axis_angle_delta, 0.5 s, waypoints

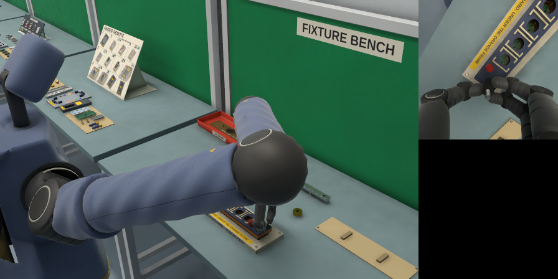R 580 -319 60, 0 0 -100, 74 67 1, 7, tips 0 -18 159, 15 15 160, -15 9 159. Base. Camera -38 -1177 927, 41 77 -49, 87 -50 -5

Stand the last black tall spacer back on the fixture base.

position: 0.0 0.1 -1.1; rotation: -0.71 -0.08 0.70 0.6; gripper: 0.0; thumb: 0.0 0.2 -0.1; index: 0.0 -0.3 -0.1; middle: 0.0 0.1 0.0
base: 0.0 0.1 0.0
